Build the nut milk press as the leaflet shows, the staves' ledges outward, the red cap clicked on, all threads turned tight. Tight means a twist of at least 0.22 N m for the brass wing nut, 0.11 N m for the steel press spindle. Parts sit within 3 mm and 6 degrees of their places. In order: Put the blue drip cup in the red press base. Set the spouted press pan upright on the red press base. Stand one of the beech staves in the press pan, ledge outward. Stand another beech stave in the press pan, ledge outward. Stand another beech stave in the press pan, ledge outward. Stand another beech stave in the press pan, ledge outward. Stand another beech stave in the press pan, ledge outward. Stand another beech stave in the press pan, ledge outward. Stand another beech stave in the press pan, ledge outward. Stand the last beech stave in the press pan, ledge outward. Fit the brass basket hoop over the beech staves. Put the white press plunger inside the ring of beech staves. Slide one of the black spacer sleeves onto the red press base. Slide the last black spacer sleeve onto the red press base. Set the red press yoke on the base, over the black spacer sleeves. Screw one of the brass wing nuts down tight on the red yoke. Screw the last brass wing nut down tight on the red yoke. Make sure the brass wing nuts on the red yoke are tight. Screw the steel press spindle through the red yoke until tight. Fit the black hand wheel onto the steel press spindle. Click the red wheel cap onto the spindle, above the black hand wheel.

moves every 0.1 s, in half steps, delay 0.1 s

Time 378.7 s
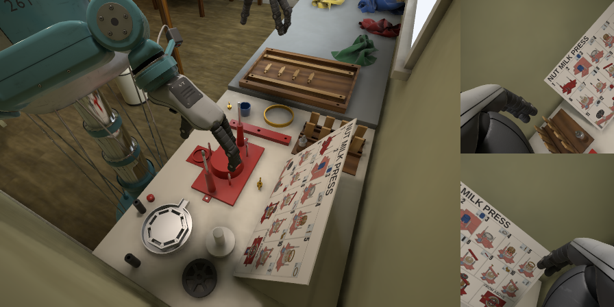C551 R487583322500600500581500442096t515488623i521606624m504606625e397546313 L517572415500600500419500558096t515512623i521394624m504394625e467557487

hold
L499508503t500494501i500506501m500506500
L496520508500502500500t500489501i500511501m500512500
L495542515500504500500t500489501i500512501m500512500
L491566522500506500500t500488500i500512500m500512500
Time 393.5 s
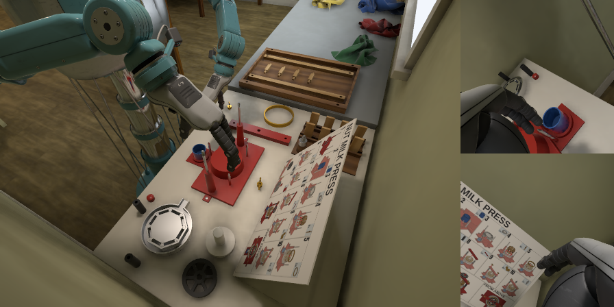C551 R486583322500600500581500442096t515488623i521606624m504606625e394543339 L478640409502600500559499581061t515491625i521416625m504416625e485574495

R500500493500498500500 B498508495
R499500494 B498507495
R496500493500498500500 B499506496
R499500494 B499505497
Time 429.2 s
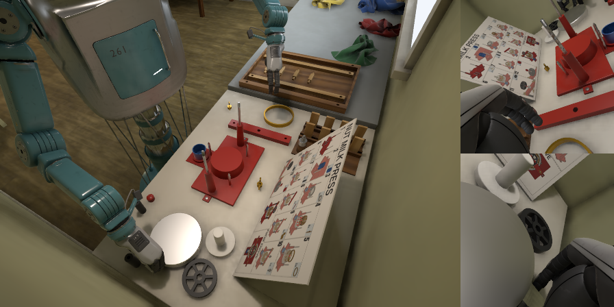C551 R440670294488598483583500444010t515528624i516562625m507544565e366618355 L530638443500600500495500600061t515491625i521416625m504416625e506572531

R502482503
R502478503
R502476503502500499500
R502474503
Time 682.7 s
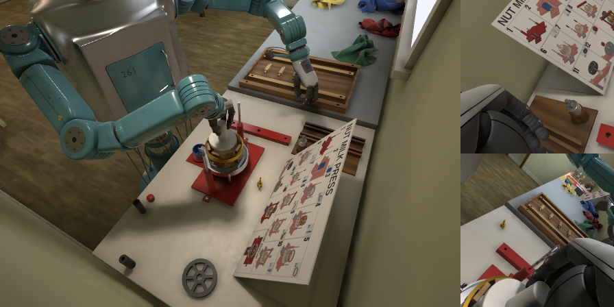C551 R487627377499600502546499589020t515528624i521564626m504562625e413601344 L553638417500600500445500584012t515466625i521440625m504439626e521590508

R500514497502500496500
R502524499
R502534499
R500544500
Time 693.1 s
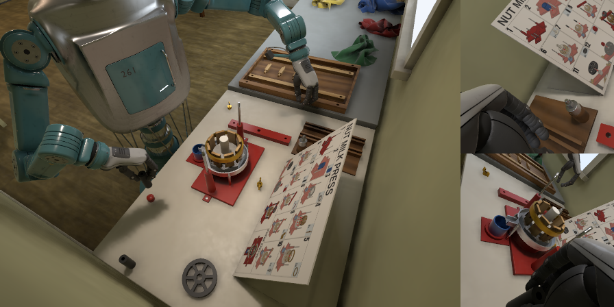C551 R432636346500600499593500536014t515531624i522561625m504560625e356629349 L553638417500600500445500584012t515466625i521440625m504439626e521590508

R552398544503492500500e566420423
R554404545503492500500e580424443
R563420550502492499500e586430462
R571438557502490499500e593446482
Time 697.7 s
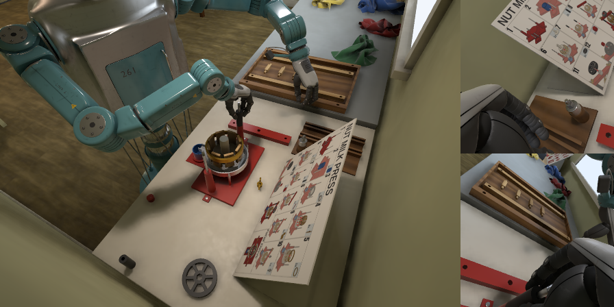C551 R500635401501600501576499565014t516532624i522561625m505560625e420598350 L553638417500600500445500584012t515466625i521440625m504439626e521589508

Rt500509497i499494498m500496498
Rt500503499i500498499m500499499
Rt500499500i500501500m500501500
Rt500499500i500502500m500502500
Rt500498500i500502500m500502500
Rt500498500i500502500m500503500
Rt500495500i500505500m500507500
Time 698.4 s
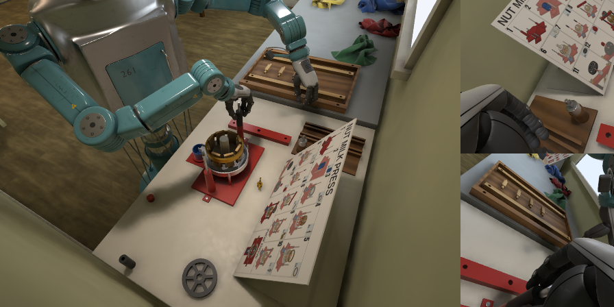C551 R500635401501600501576499565018t515529624i521564625m505562625e420599350 L553638417500600500445500584012t515466625i521440625m504439626e521590508

Rt500494500i500506500m500508500
Ri500505500
hold
hold
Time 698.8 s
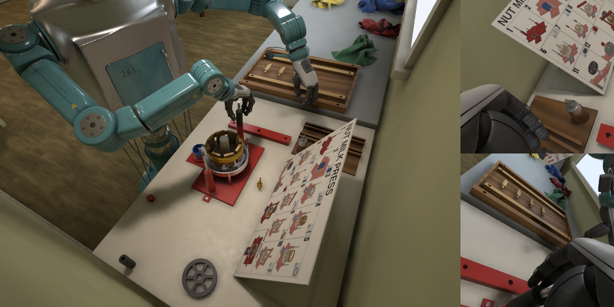C551 R500635401501600501576499565031t515524624i522569625m504570625e420599350 L553638417500600500445500584012t515466625i521440625m504439626e521590508

hold
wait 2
R500486500
R500470500
R500446500
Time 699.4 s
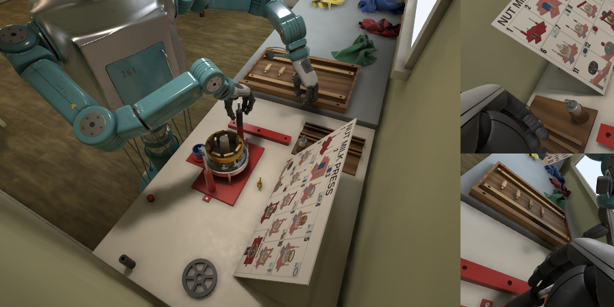C551 R500633401501600501576499565032t515523624i522570625m504570625e420598350 L553638417500600500445500584012t515466625i521440625m504439626e521590508

R500428500
R498418501e513452493
R500420500e513450493
R500438500
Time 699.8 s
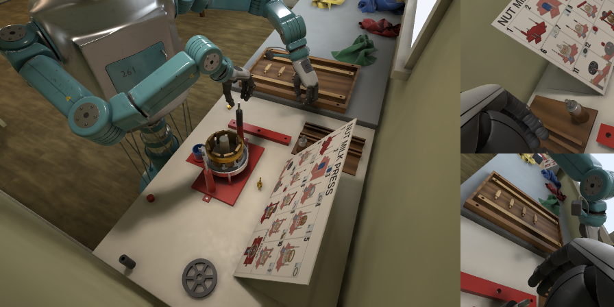C551 R499618401501600501576499565032t515523624i522570625m504570625e422591349 L553638417500600500445500584012t515466625i521440625m504439626e521589508

R500460500
R500480500
R500494500
hold
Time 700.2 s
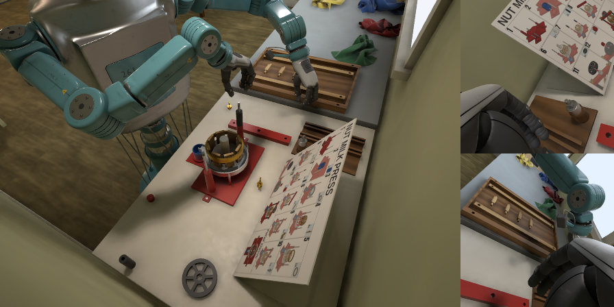C551 R499610401501600501576499565032t515523624i522570625m504570625e424585348 L553638417500600500445500584012t515466625i521440625m504439626e521590508

hold
B499504500
B495516500
B491531499
B488542499
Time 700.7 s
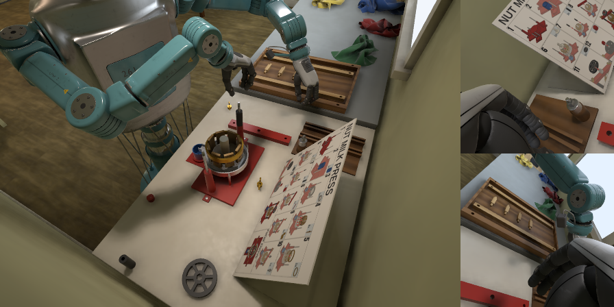C551 R500610402501600501576498565032t515523624i522570625m504570625e425585351 L554637419500600501445500584012t515466625i521440625m504439626e523590510

B487545499
B488539500
B492526500
hold
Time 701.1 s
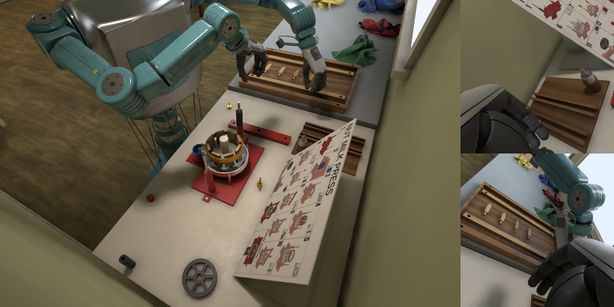C551 R511611420501600500576499565032t515523624i522570625m504570625e435585367 L565638436500600500445500584012t515466625i521440625m504439626e533590527

hold
hold
hold
hold
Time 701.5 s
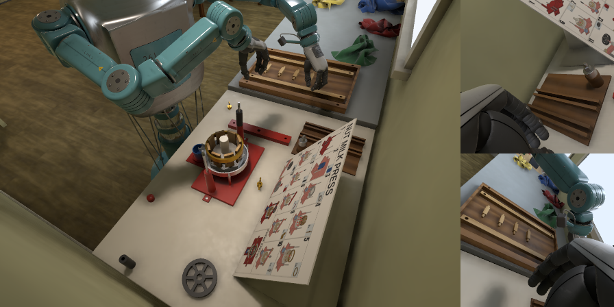C551 R511610421501600501576499565032t515523624i522570625m504570625e436585369 L565638438500600500445500584012t515466625i521440625m504439626e534590529

hold
hold
R492500489500504500500t500499500i500502500m500501500
R484500477500508500500
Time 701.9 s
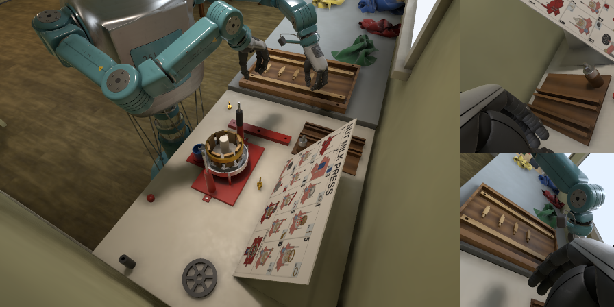C551 R512610422501600501576499565032t515523624i522570625m504570625e436585369 L566638438500600500445500584012t515466625i521440625m504439626e534590529

R468500456500516500500
R456500436500522500500t500499500
R442500416500530500500
R432500406500534500500
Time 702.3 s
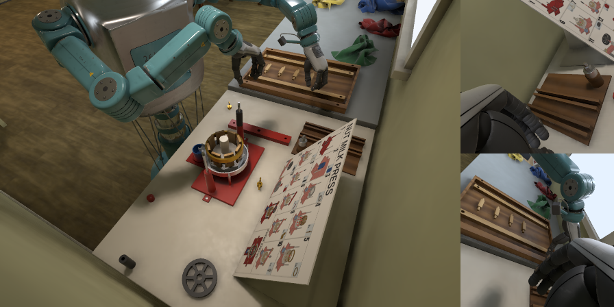C551 R504610411501600500584499554035t515522624i522572625m504571625e424587359 L566638438500600500445500584012t515466625i521440625m504439626e534590529

R427500400501536502500
R429500398500536503500
R429500398500536503500
R429500398498534501500e400494464
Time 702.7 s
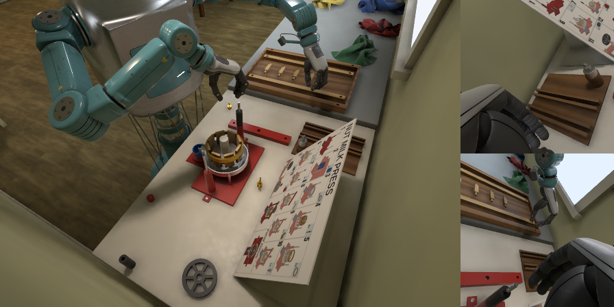C551 R491610392501600500595499533035t515522624i522572625m504571625e409589350 L566638438500600500445500584012t515466625i521440625m504439626e534590529

R429500398500536500500
R430500400501536502500
R430500400500536503500
R429500398498536501500
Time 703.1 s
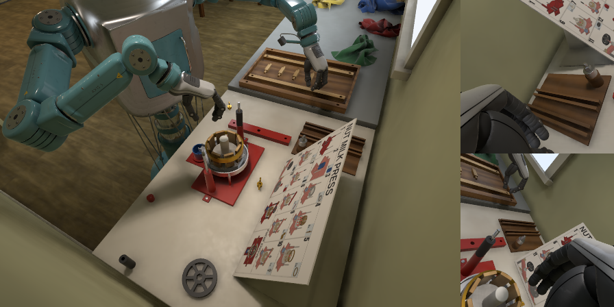C551 R475610370501600500600499507035t515522624i522572625m504571625e387588344 L566638438500600500445500584012t515466625i521440625m504439626e534590529

R427502400500536500500
R430504400500534500500
R432516403498534501500
R436530408500532503500
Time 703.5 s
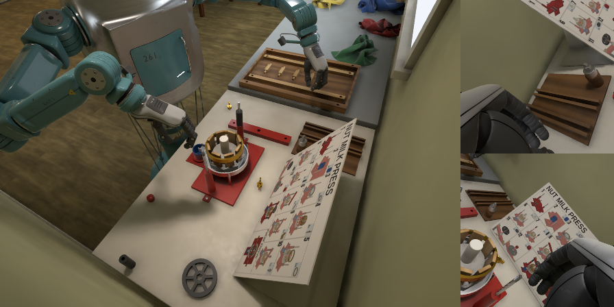C551 R460611349501600500598499480035t515522624i522572625m504571625e368586344 L566638438500600500445500584012t515466625i521440625m504439626e534590529

R439548413500532500500
R442562416500530500500e440496519
R444572419498528501500
R445576421498528501500
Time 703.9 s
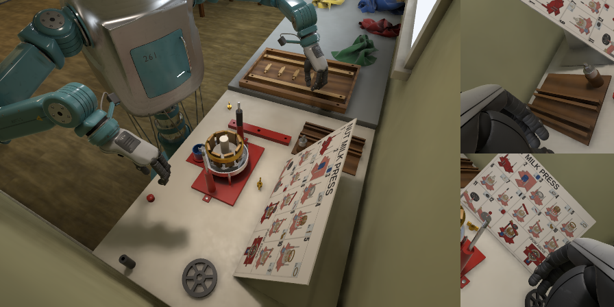C551 R447620330501600500591500458035t515522624i522572625m504571625e353586347 L566638438500600500445500584012t515466625i521440625m504439626e534589529

R445578424500528500500
R444578422500528500500
R445578421500528500500
R447576423500528500500
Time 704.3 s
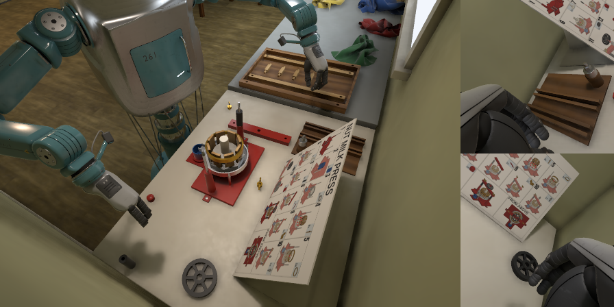C551 R435637313500600500580500440035t515522624i522572625m504571625e346587351 L566638438500600500445500584012t515466625i521440625m504439626e534589529

R452568431498524501500
R459556443498520501500
R472540461498514501500
R482526476500510500500
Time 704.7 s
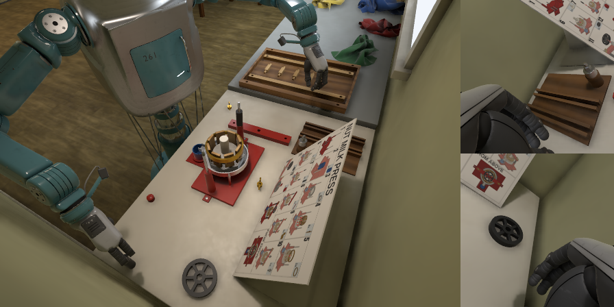C551 R425651298500600500568500427035t515522624i522572625m504571625e346590352 L566638438500600500445500584012t515466625i521440625m504439626e534589529

R492512489
hold
hold
R500504500
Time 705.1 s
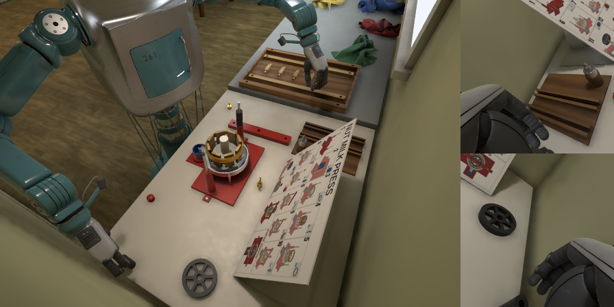C551 R422655295500600501565500424035t515522624i522572625m504571625e347592352 L566638438500600500445500584012t515466625i521440625m504439626e534589529

R502512499
R503522500
R501528502
R501530502
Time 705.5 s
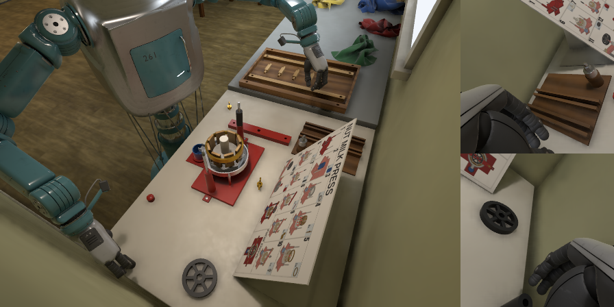C551 R423658295500600500565500424035t515522624i522572625m504571625e347593352 L566638438500600500445500584012t515466625i521440625m504439626e534589529

R500528500
R500520500
R500512500
hold
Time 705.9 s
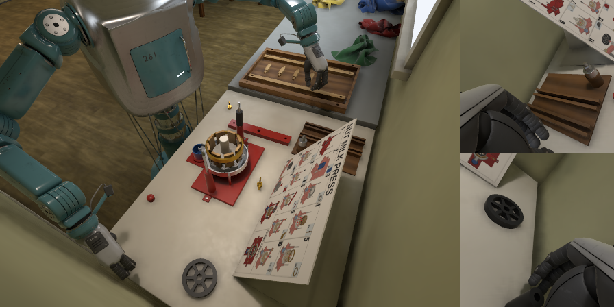C551 R422663295500600500565500424035t515522624i522572625m504571625e349595352 L566638438500600500445500584012t515466625i521440625m504439626e534589529

hold
Rt500503500i499498500m500497500
Rt500508500i499493500m500492500
Rt500512500i500489500m500488500
Rt500511500i500489500m500489500
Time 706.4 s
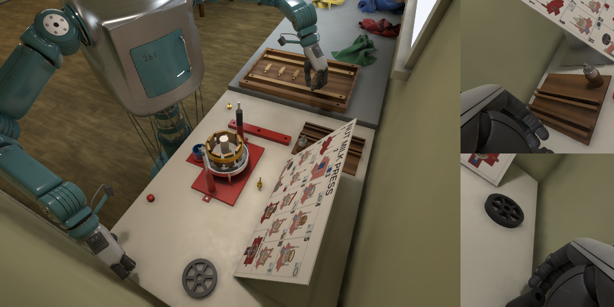C551 R423663295500600500565500424026t515527624i521568625m504566625e349595352 L566638438500600500445500584012t515466625i521440625m504439626e534589529

Rt500504500i500495500m500495500
Rt500501500i500499500m500499500
Rt501506498i500498499m500498499
Rt501512496i500495498m500497498
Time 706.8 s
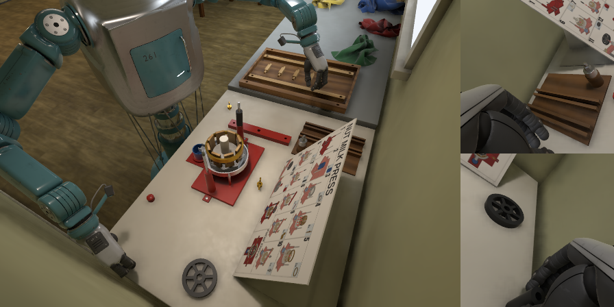C551 R423663295500600500565500424017t515530625i521562626m504561626e349595352 L566638438500600500445500584012t515466625i521440625m504439626e534589529

Rt501514495i500493497m500496497
Rm500495498
Ri499491498m500494498
Ri499491498
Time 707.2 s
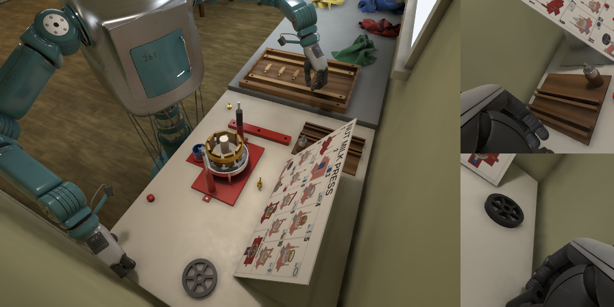C551 R422663295500600500565500424014t515533624i522562625m504561625e349595352 L566638438500600500445500584012t515466625i521440625m504439626e534589529

hold
hold
R501492502
R502482503
